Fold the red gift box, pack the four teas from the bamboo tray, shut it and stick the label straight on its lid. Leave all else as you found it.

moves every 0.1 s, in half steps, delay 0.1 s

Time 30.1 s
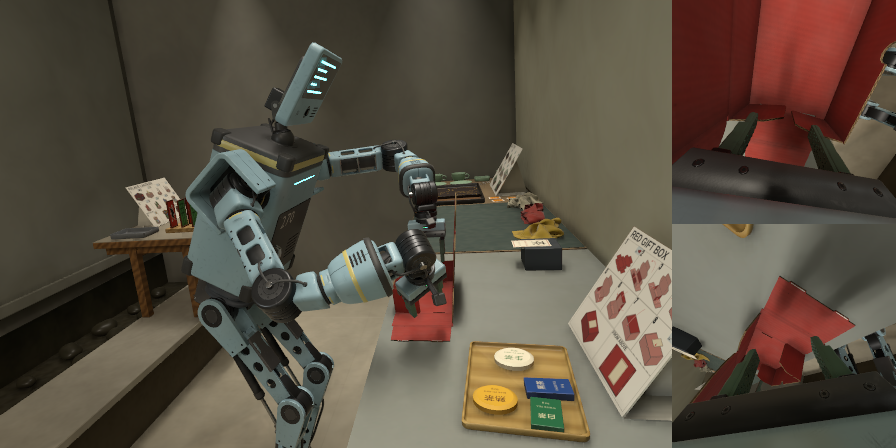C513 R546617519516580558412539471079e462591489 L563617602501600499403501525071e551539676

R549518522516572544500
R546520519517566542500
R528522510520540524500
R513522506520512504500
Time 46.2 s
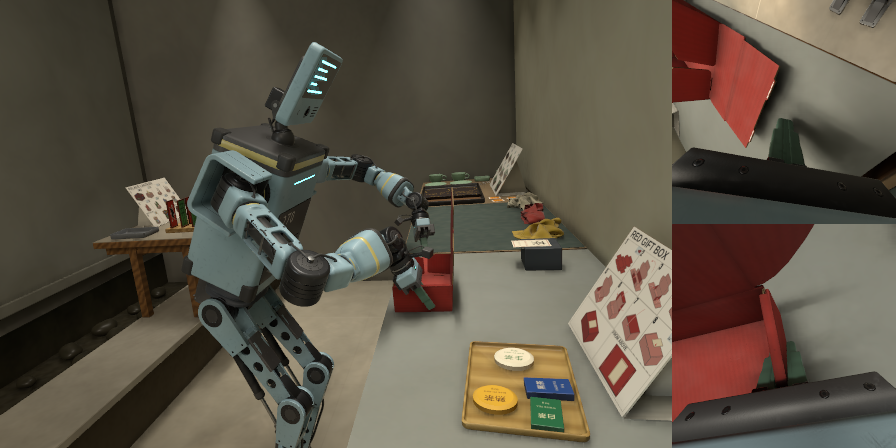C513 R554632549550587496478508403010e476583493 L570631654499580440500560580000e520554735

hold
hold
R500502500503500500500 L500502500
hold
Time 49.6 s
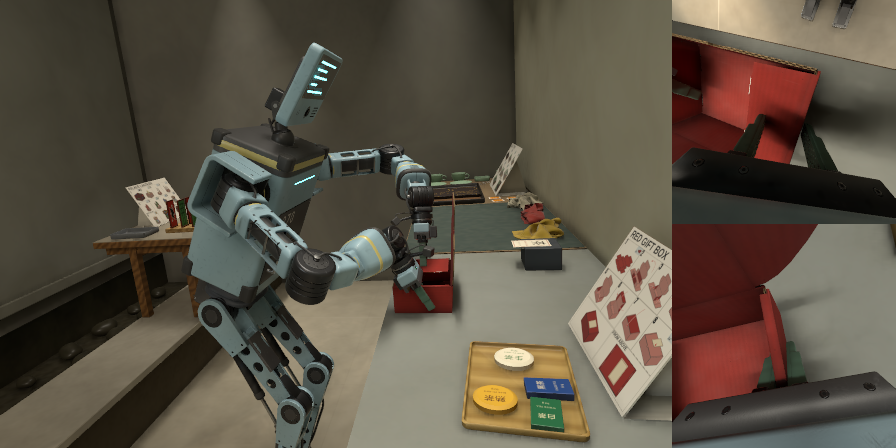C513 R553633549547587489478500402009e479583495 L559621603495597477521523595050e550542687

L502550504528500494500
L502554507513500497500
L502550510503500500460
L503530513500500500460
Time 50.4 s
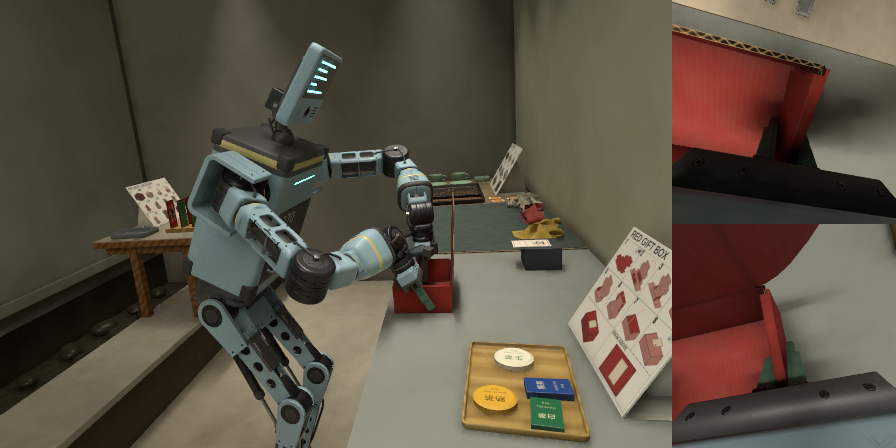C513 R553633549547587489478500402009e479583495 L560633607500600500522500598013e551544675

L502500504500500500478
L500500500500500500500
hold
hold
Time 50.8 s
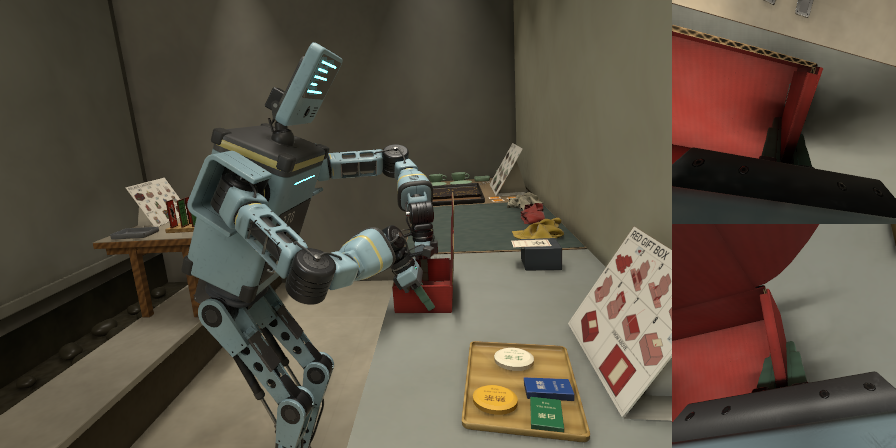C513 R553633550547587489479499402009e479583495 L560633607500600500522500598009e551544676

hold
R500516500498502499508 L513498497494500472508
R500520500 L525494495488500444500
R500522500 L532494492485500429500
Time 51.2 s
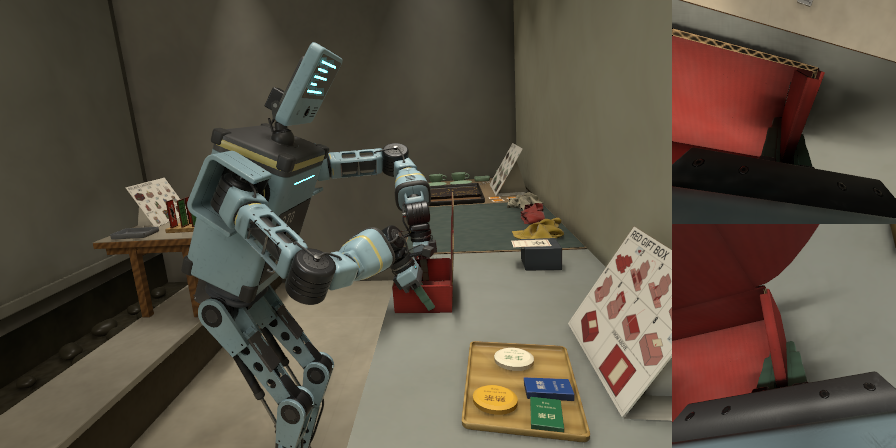C513 R554633550547587489478500402009e479583496 L561633607513599498522499597009e551543676

L529494493485500436500
R498522499498500499500 L518504494490500458500
L508518496495498481500
R500526500 L504528498
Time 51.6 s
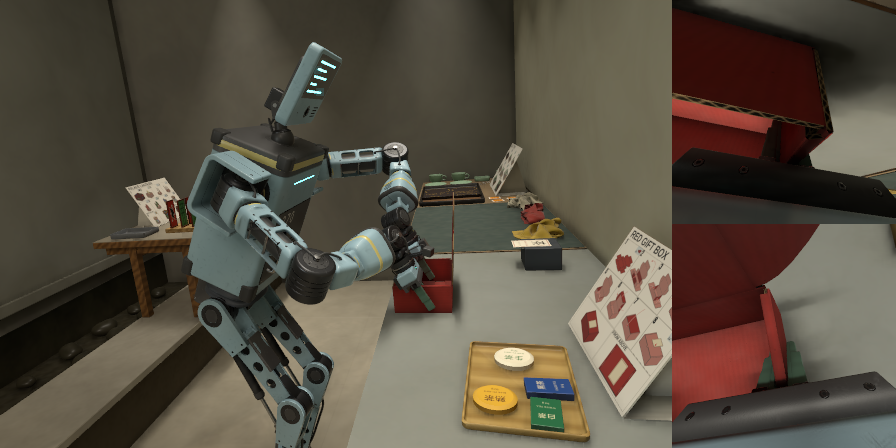C513 R554633550547587489478499403010e480584496 L566632606547588489523500597010e551542676

R500530500 L501534498500500497508
L501536498
hold
R500530500
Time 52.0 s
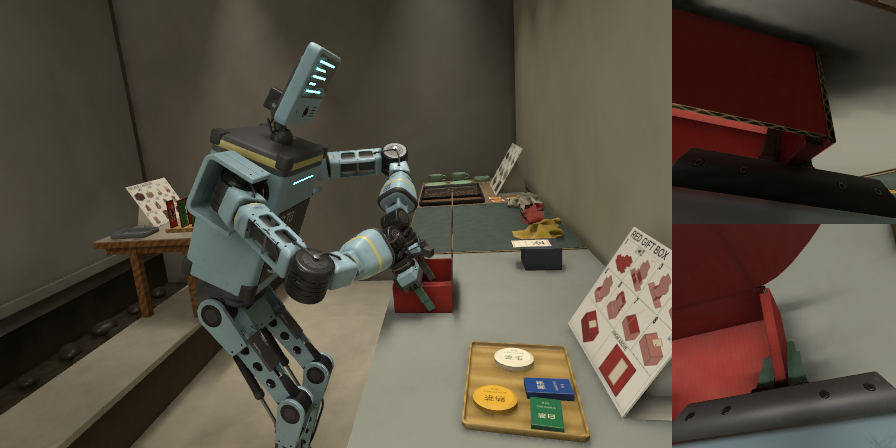C513 R554634550547587489478500403010e480584496 L566633606547588489522500597010e551543676

hold
hold
hold
R500508500e500498497 L504512498
R500490500 L504494498
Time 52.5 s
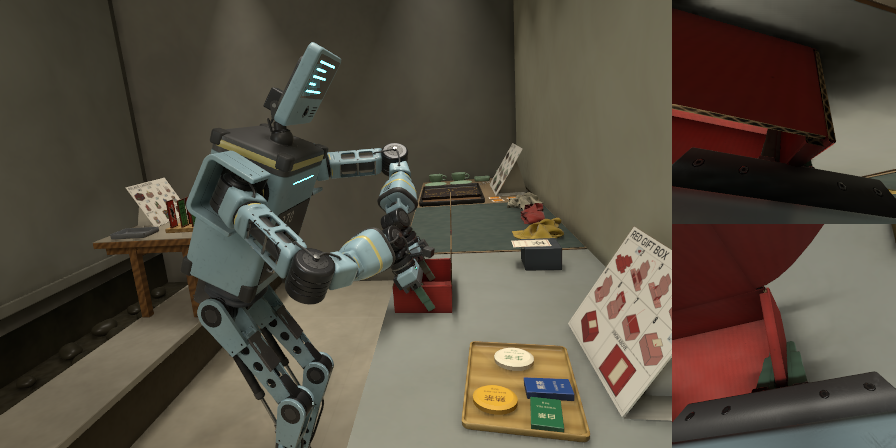C513 R553634550547588489478499402010e480584496 L566633606547588489522500597010e551543676

R500486500 L504490498
L501492498
hold
hold
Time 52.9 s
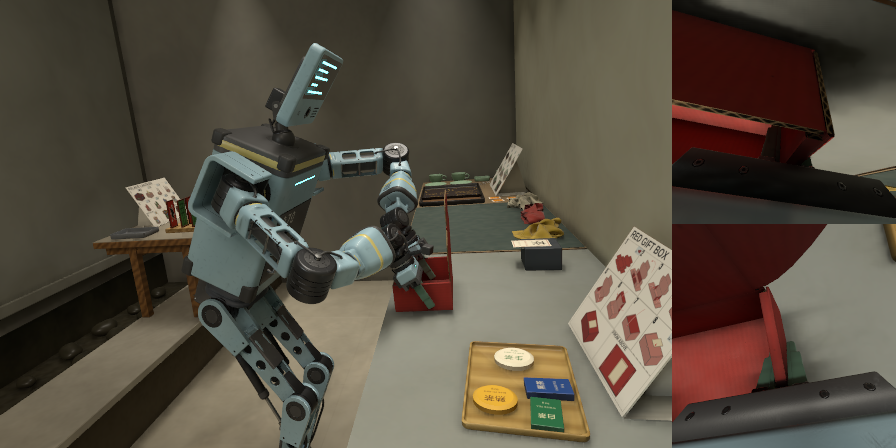C513 R553632549548587488478499403010e480583495 L566631606549587488523501597010e551543677

B501500500
B508496500
B520490500
B533484500
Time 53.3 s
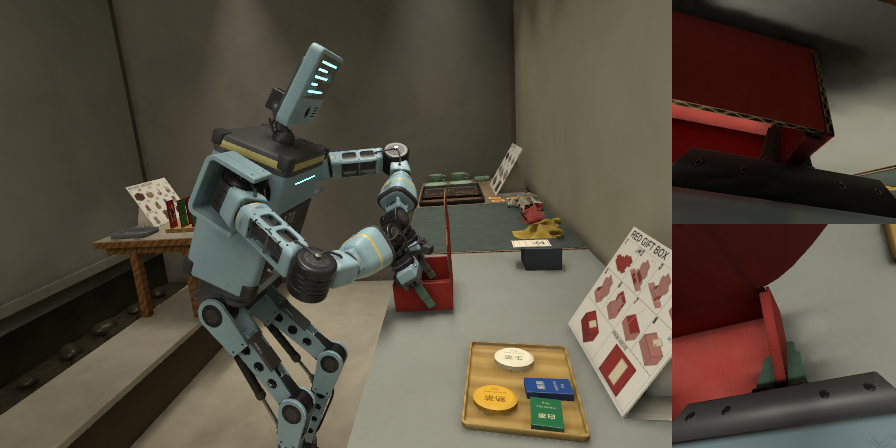C513 R554631549548587488478499403010e481583494 L566631605549587488523501597010e552543676

B544479500
L505504497 B550476500
B551476500
B547478500
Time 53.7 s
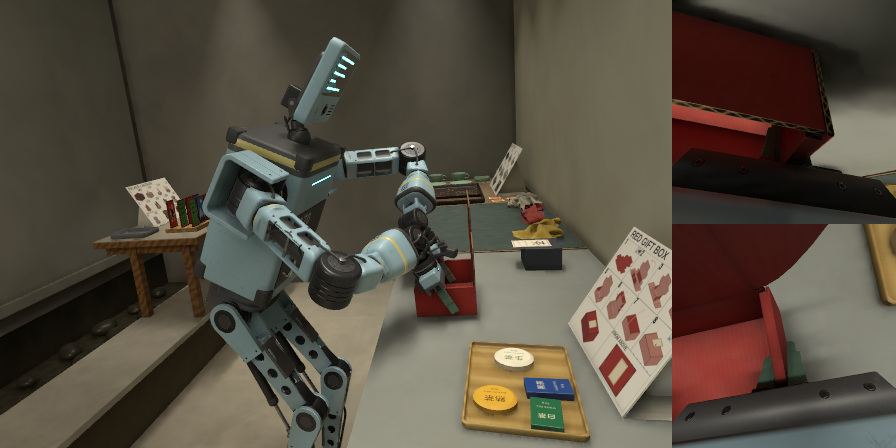C513 R569632535548587488478499403010e495583481 L581631592548587488523500597010e567543662

B538482500
B526487500
B513494500
hold
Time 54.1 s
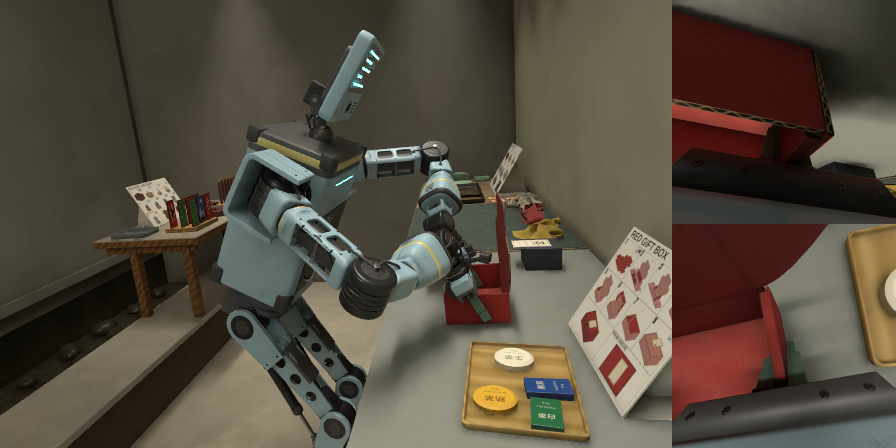C513 R584632522548587488478499403010e509583468 L596632578548587489523500597010e581542650

hold
hold
hold
hold
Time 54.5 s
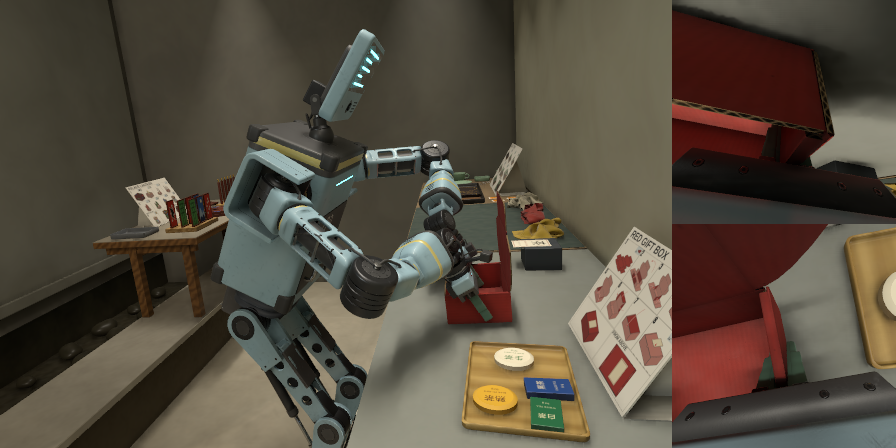C513 R583632522548587488478499403010e510583468 L596631579549587488523500597010e581542649

hold
hold
R499508507501498498504 L501506506500500500504
R499516514 L501514508500498500500
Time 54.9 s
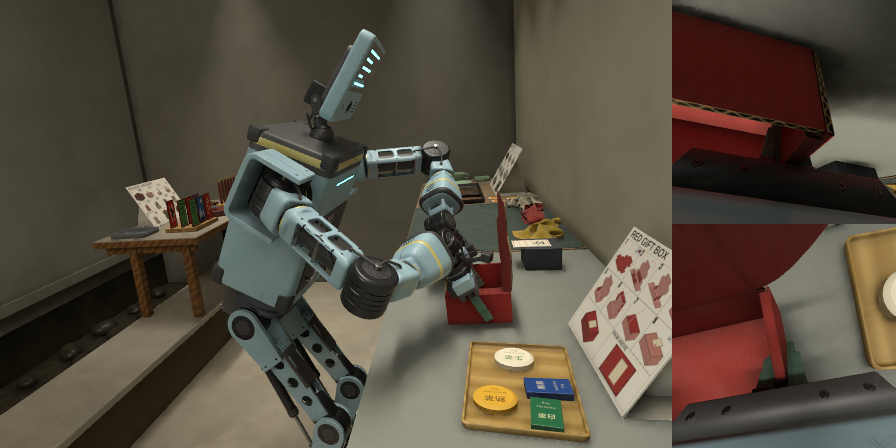C513 R584632522548587488478499403010e510583468 L596631578548587488523500597010e582543649

R498526512501498498500 L499524507
R498536509501498498526 L501536506501498498526
R498540509 L499540504
R497534507 L498534506
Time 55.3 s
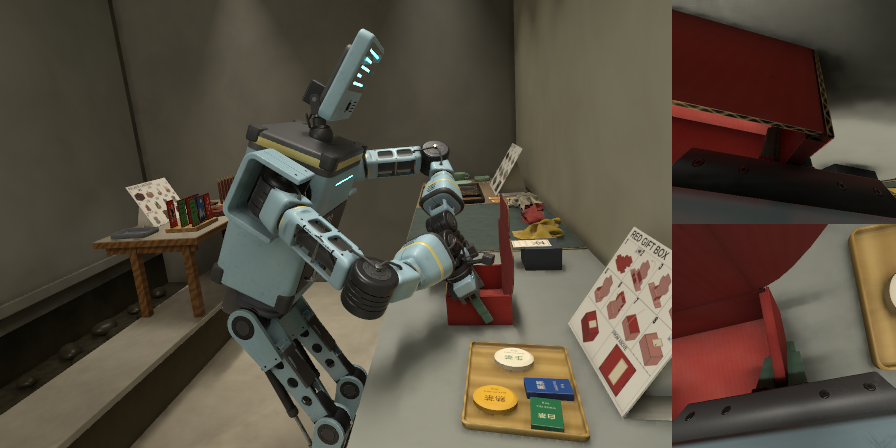C513 R584634523546588489477500403011e511583469 L596633579547588489523500597016e582543650

R495514506 L498514506
R496486505 L499486507
R500438503e509478492 L502434504
R501396496e515456484 L503386503495498493500
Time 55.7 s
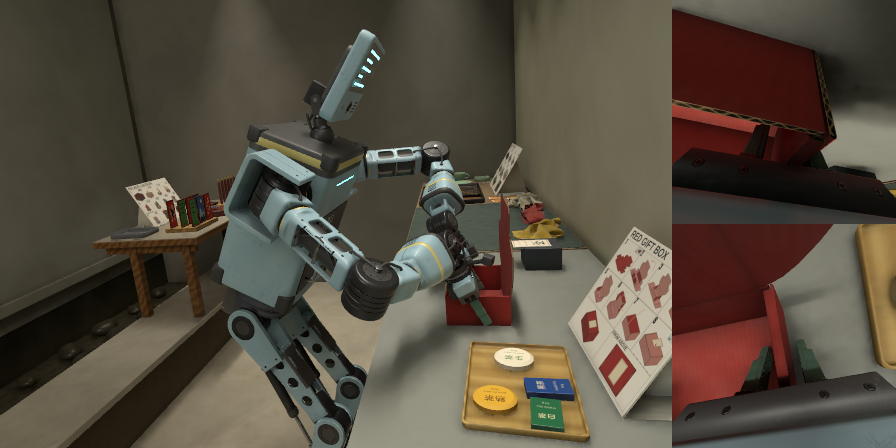C513 R583633524545589491479501402035e510584469 L596632580545589490523500597035e582543650

R489396473498500499500e503448471 L501386511490490510500
R479420447501500508500 L500412523484480526500
R470454419503500518500 L500438531474472541500
R461484399504500524500 L500454538466466552500
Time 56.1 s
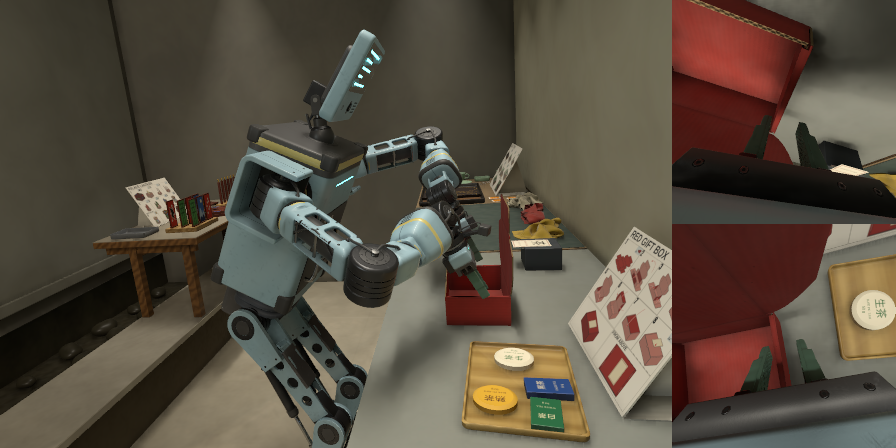C513 R581613518546588490479500402035e510574462 L596609582540591486515508599035e579529661

R456498390505500525500 L500458541462464557500
R454500388505500522500e428466449 L499456540463462558500
R457502388505500517500 L504456534463462558500
R462502387502500510540 L510456529462464557500
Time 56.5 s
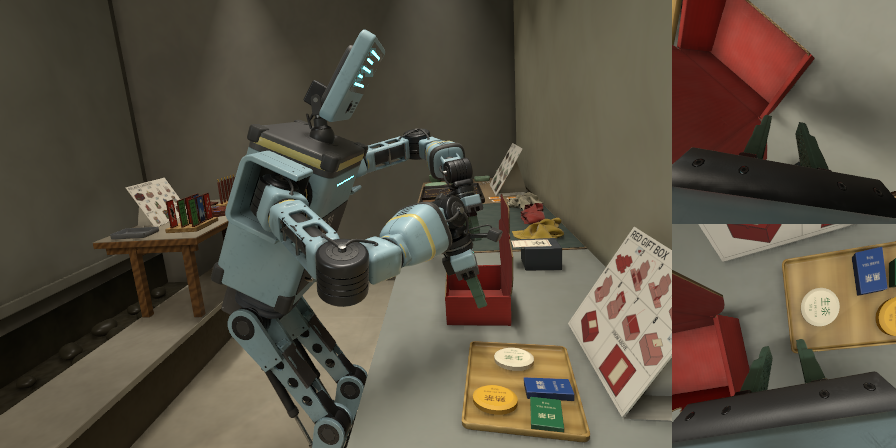C513 R572611495530595493479500402035e496567451 L596599591507594468480533592035e572531682

R464506389501500506540 L512460523463464558500
R465502387500500500540 L513460513463464558493
R465504387500502500540 L515460507465464556500e486528524
R465504387500502500528e434470483 L521460506465462556493e486524520
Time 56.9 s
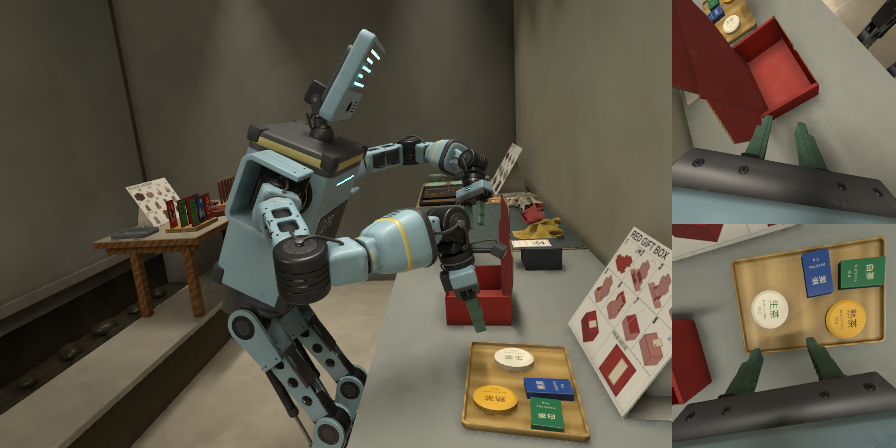C513 R564611470525597495479500402068e479561443 L598590596481579441440538571028e566538692

R465504387500500500500e440468488 L523460506463462558500e486526517
R469502392 L526456506462464557493
R477506433 L526460506463464558500
R493500471 L526460506466466555500
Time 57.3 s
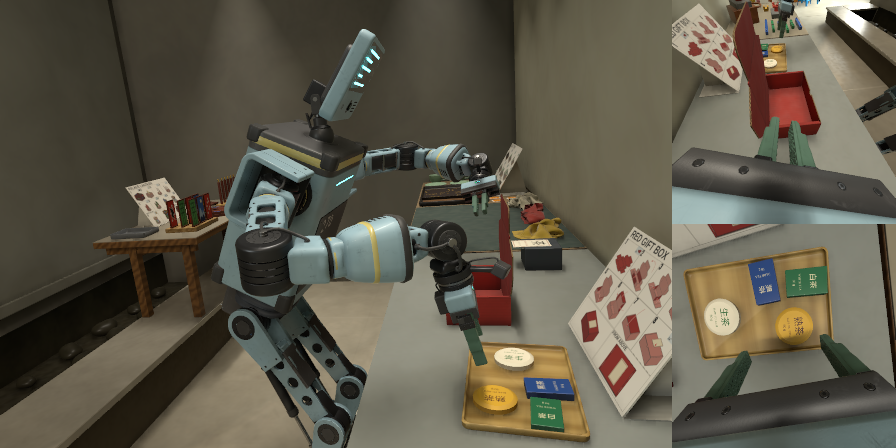C513 R556612446525597495479500402096e466556440 L603580597473549417411521541014e563544696

R498500493 L519474505477476535500
L509490502489490514500
hold
L498500499500500500497
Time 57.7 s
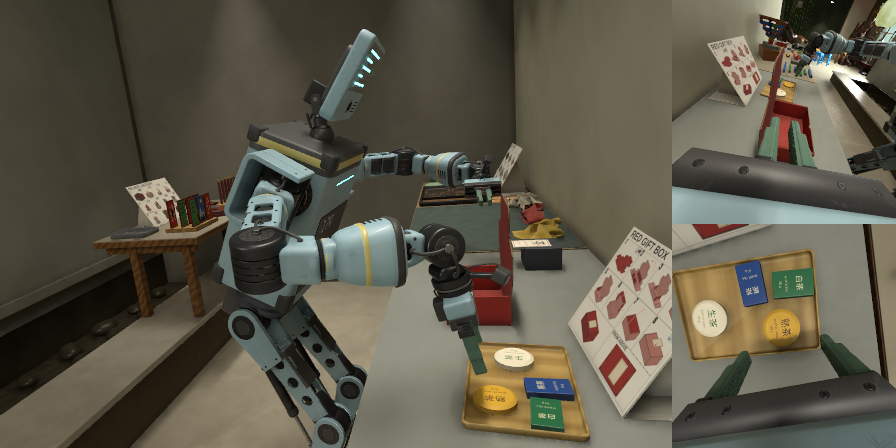C513 R555612442525597495479500402096e464555440 L607574598478526406403501522014e560548699

L498500499500500500497
hold
hold
hold
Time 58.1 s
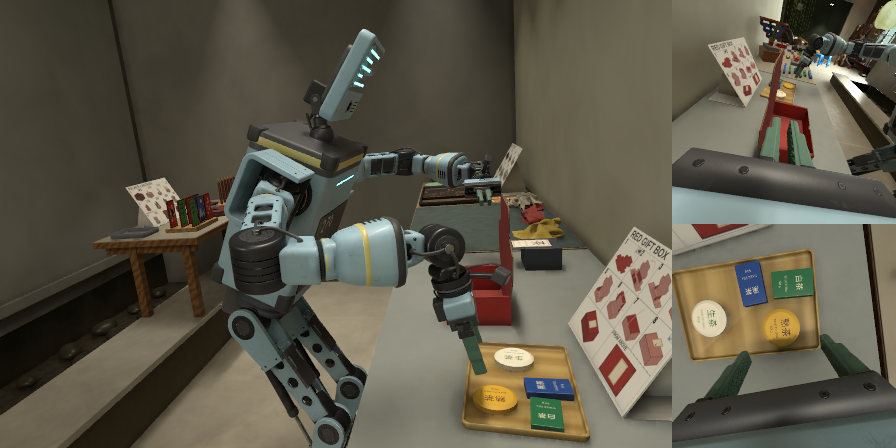C513 R555612442525597494479500402096e464555440 L607574598478526406403500522011e560548699

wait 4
R520536501
R539574503
R536594503
R520592501
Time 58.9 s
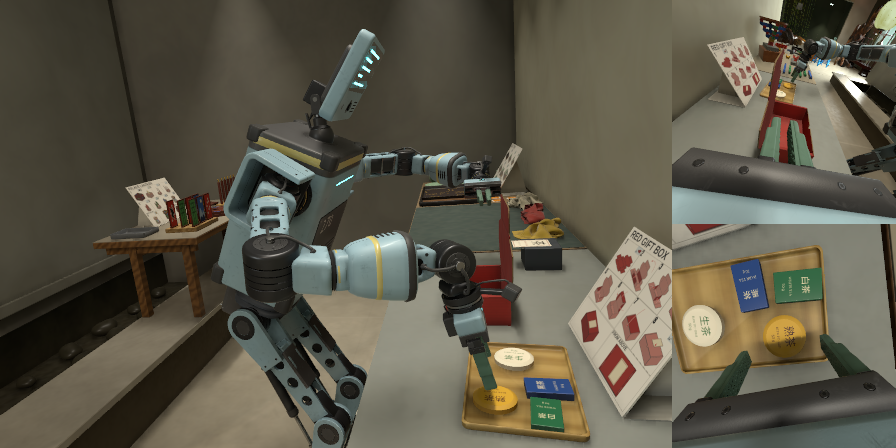C513 R560622443525597495479500402096e469559441 L607574598478526406403500522011e560548699

R507572501
R502544501
R500520500
R498508499498500499493
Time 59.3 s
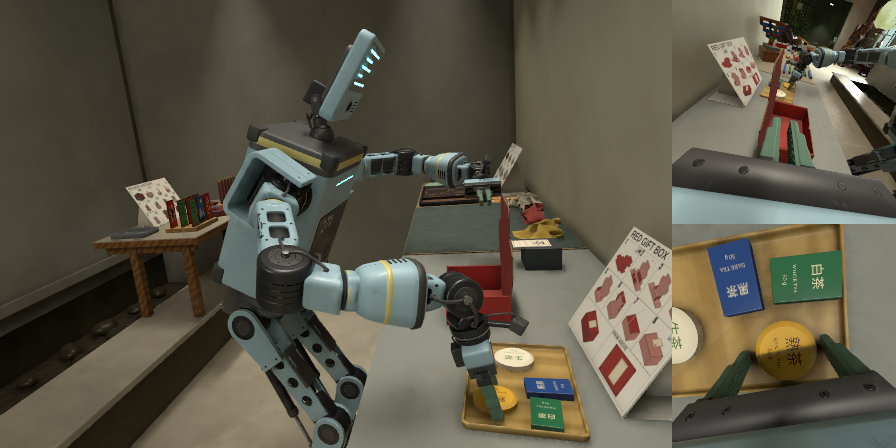C513 R562635443525597495479500402096e473566443 L607574598478526406403500522011e560548699

R498506499500500500500
hold
R500506500500500500493
R500506500500500500500
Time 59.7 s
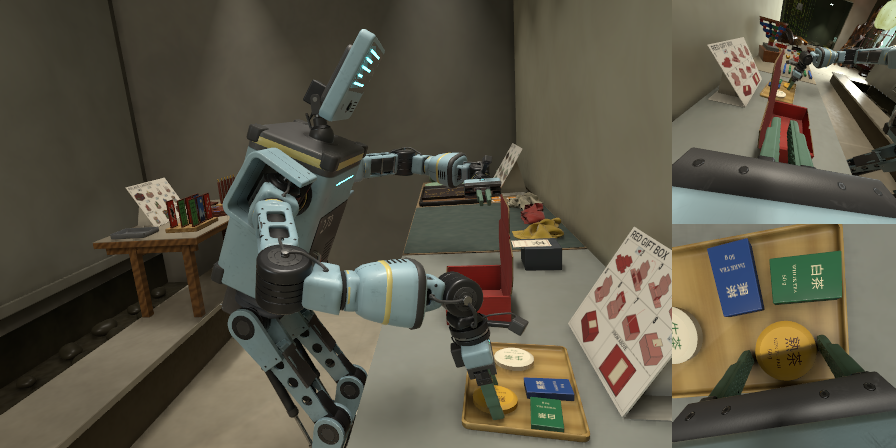C513 R562635443526596494479500402084e473566443 L607574598478526406403500522011e560548699

R498506499502500501493
hold
R500506500500500500493
hold
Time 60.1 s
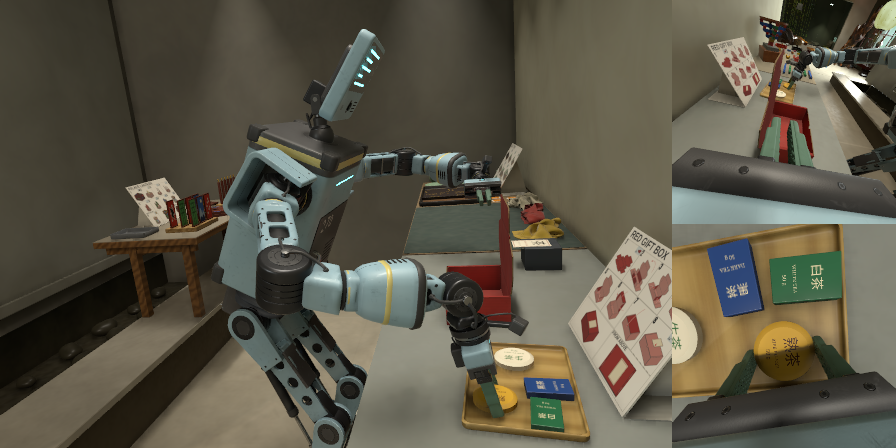C513 R562635443526596494479500402077e473566443 L607574598478526406403500522011e560548699

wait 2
R500496500
R500478500
R500444500e496474492
R499418502e493464489
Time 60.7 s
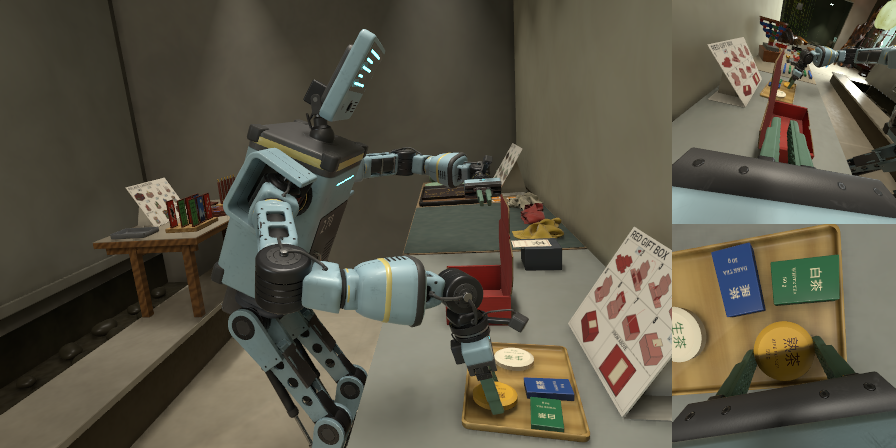C513 R562632443526597495479500402077e472565443 L607574598478526406403500522011e560548699

R499408502
R498412499
R500442500
R500476500
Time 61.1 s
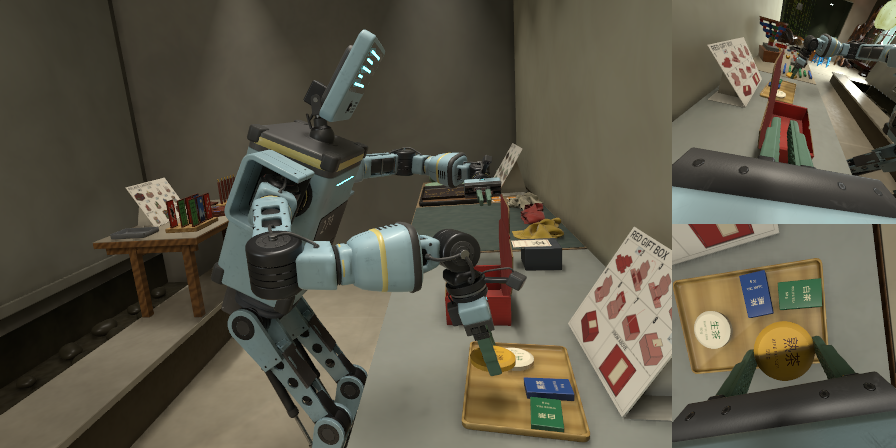C513 R562613443526596494479500402077e471558441 L607574598478526406403500522011e560548699

hold
R501498498
hold
hold
R503498557
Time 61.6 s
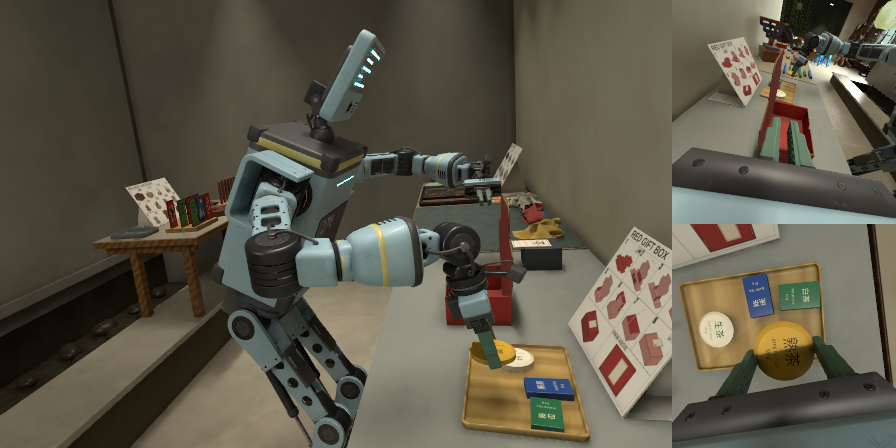C513 R562612443526596495479500402077e471557441 L607574598478526406403500522011e560548699

R505498612
R507498632499500502500
R507496632e547518512
R507496629e556518517
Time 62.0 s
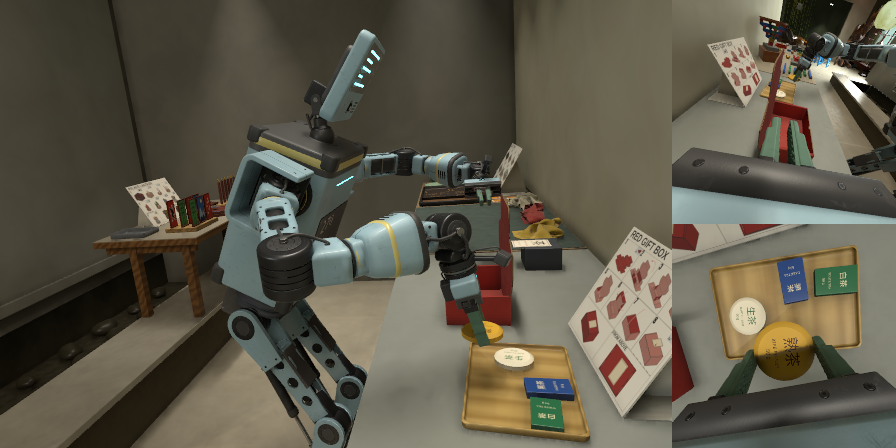C513 R563611465526596494479500402077e475560442 L607574598478526406403500522011e560548699

R508498630e566522523
R512500631
R517500629
R523500627
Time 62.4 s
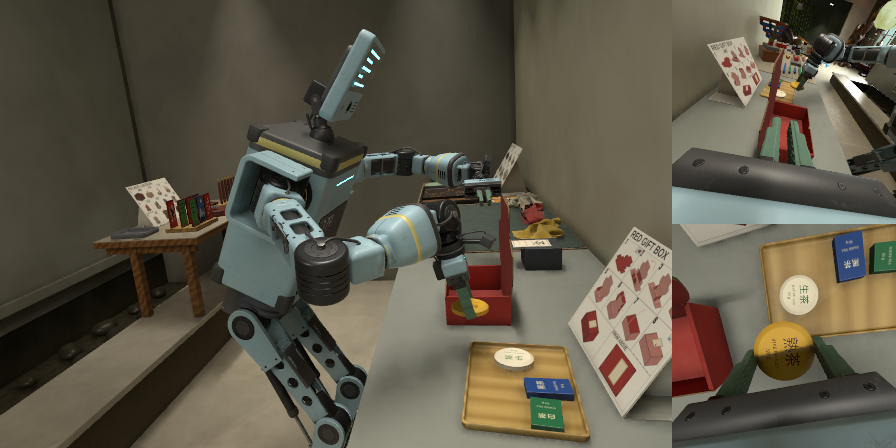C513 R565611494526597494479500402077e490565447 L607574598478526406403500522011e560548699

R526502627
R526502627e595522574
R526502627e591514581
R529500626e586512590
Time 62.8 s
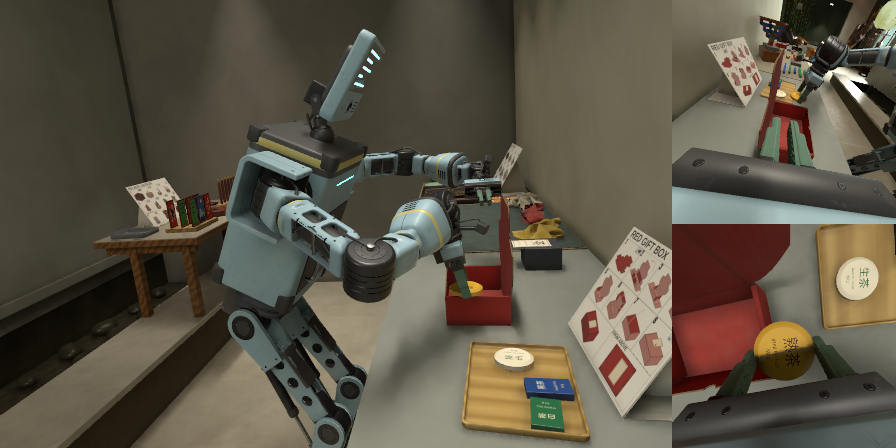C513 R571611522525597494479500402077e510571461 L607574598478526406403500522011e560548699

R529502626e579510597
R526504627e571508603
R525504618e558504601
R517504578
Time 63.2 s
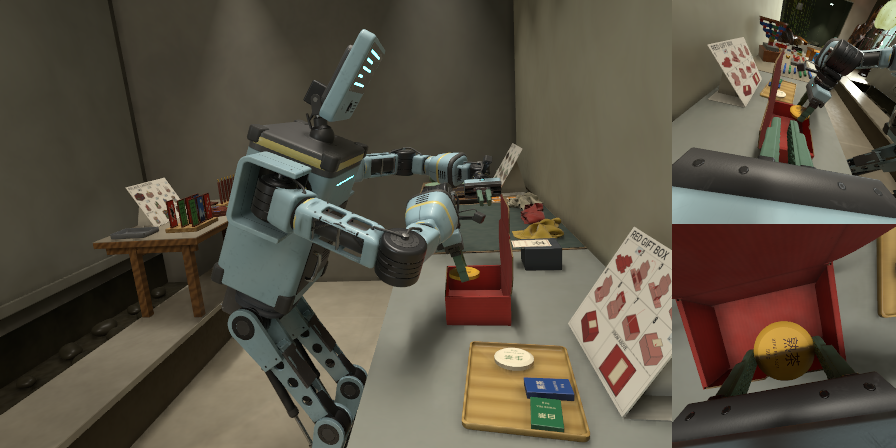C513 R577612550525597494479500402077e528573482 L607574598478526406403500522011e560548699

R508500532
R501502506
hold
R500500500
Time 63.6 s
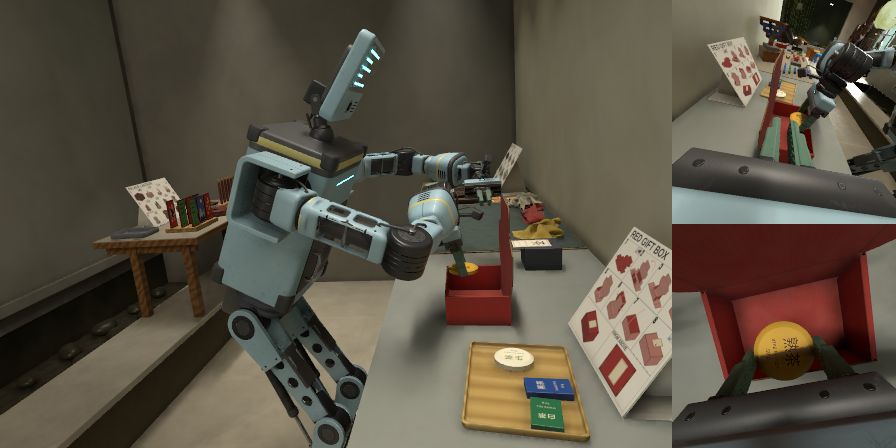C513 R578612557526597495479500402077e532574492 L607574598478526406403500522011e560548699

hold
R501506498
R507536498500502500500
R511572496500504500500
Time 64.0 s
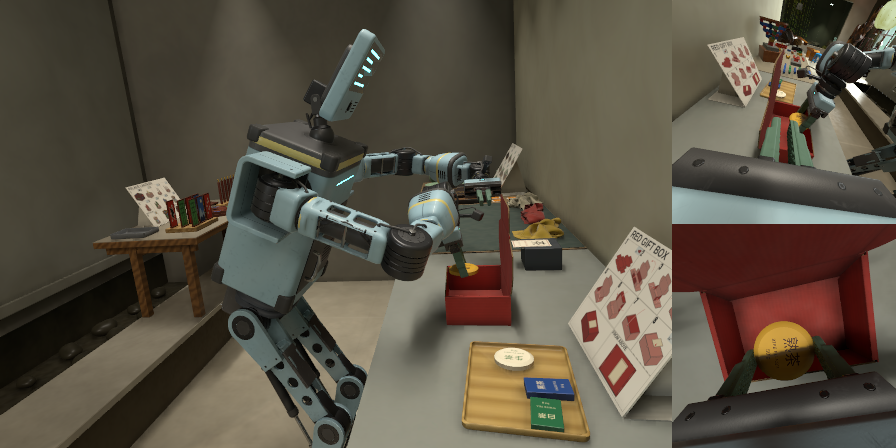C513 R579613557526597495479500402077e532574492 L607574598478526406403500522011e560548699

R510588498500504500500
R504586498
R500566500e487524503
R498544499e494512501
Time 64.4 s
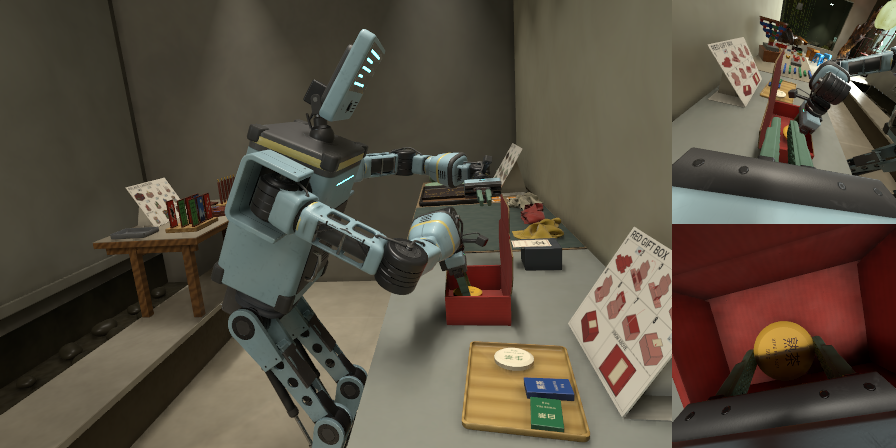C513 R580632557525597494476500403077e529582493 L607574598478526406403500522011e560548699

R500520500
R500506500500500500511
hold
hold
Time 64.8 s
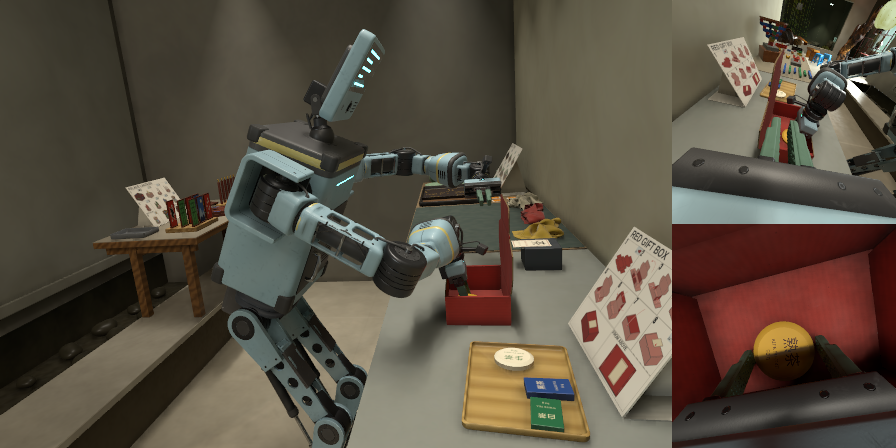C513 R580636557525597494477500403088e528584493 L607574598478526406403500522011e560548699

hold
R500496500
R500472500
R500440500
R500408497
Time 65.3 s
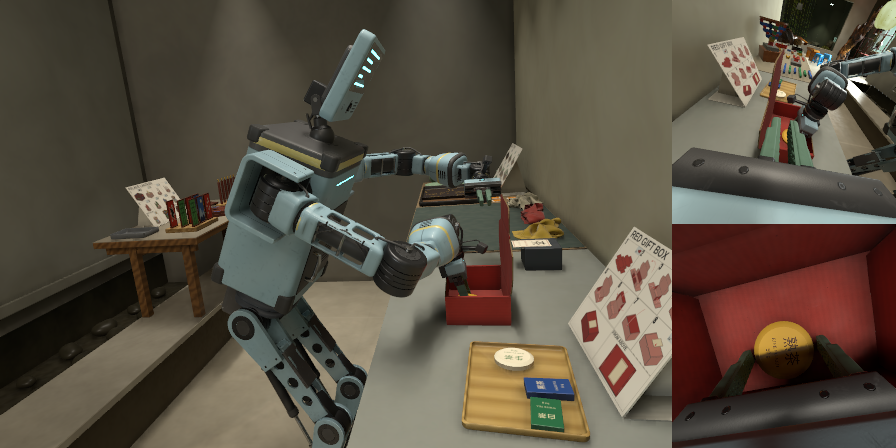C513 R580633557525597494477500403088e529583493 L607574598478526406403500522011e560548699

R497394487
R486418450e496460453
R476454409e469474418
R473482383e447486403
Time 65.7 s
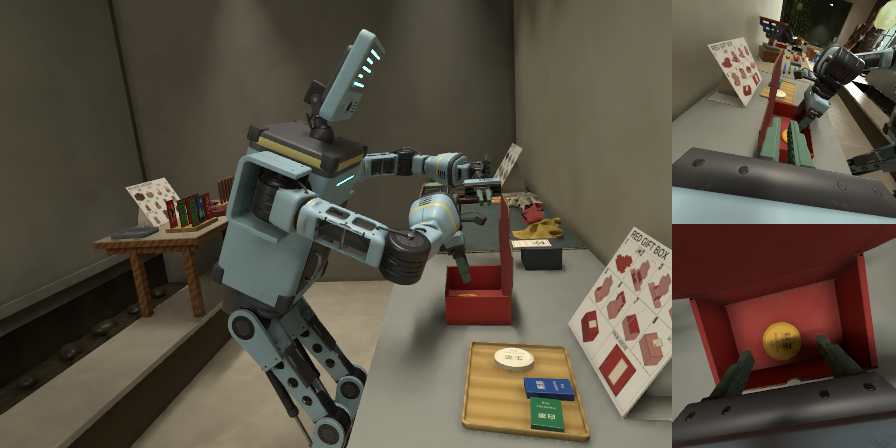C513 R579614552526596494477500403088e530575488 L607574598478526406403500522011e560548699

R472494379e433490405
R470498381e425488408
R472498379
R470500378
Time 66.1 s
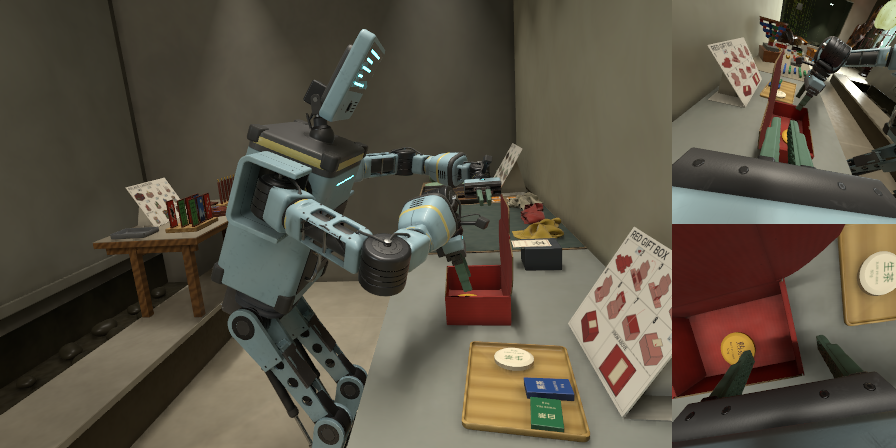C513 R573611526526596494477500403088e516572467 L607574598478526406403501522011e560548699

R472498379500500500509
R479500383500498500500
R489502386500492500500e422470453
R514502400499470502500
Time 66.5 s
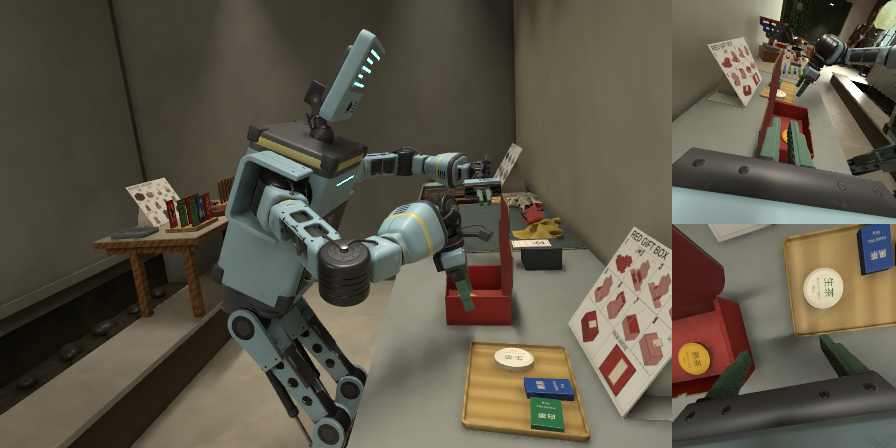C513 R567611500526597494477500403097e497568451 L607574598478526406403500522011e560548699

R538502418500448500500
R551504428500440500500
R553504432498442499500
R535504456498460499500
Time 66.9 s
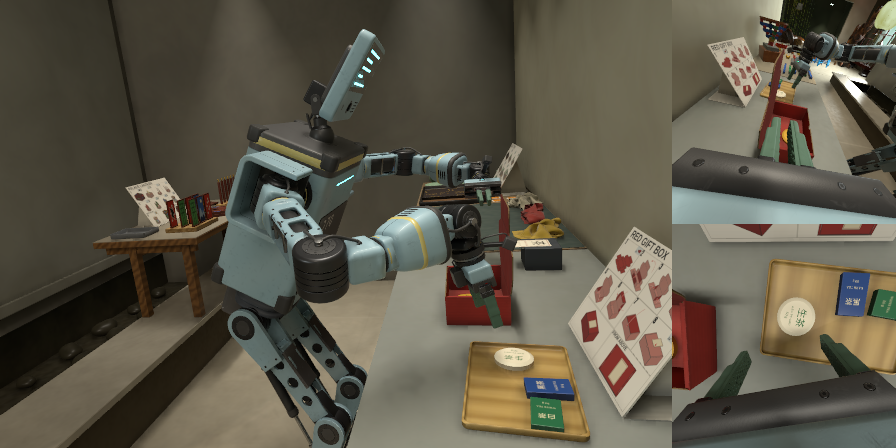C513 R573611480526597503510500400097e489563447 L607574598478526406403500522011e560548699

R515502481498482499500
hold
hold
R500500500500500500500
